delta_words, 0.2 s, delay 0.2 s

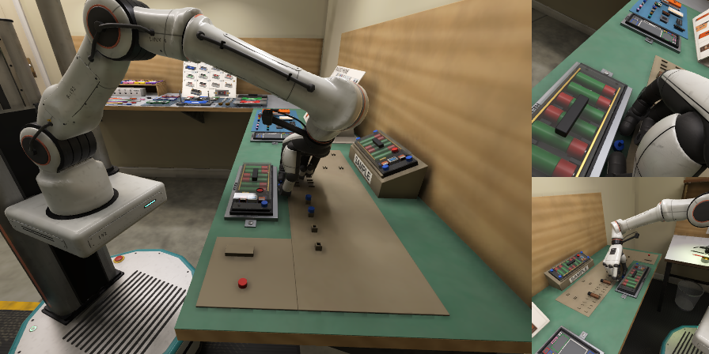R 45 326 561, -24 97 0, 2 0 100, 13, tips 24 43 155, 25 92 157, 9 62 105, -14 57 94, -31 55 85. Base. Camera 1143, 0 46 89, 100 -1 0

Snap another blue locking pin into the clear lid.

R up 5 close 5t500503499i500496499m500500491r500500493l501502494 B500500500
